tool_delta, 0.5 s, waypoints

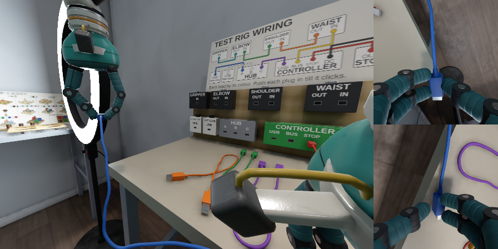R 119 144 74, 22 92 33, 14 -36 92, 12, tips 0 -15 145, 12 13 145, -12 14 146. L -188 17 275, -4 99 10, -91 1 -42, 10, tips 0 15 145, 12 -13 146, -12 -12 146. Base. Head 23 9. Camera 172, 0 16 99, 100 0 0

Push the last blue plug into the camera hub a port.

R501506509506501500502t500500500i500503502m500500500 L500500500500500500490t500482492i500516493m500515493 B500500500 E500500
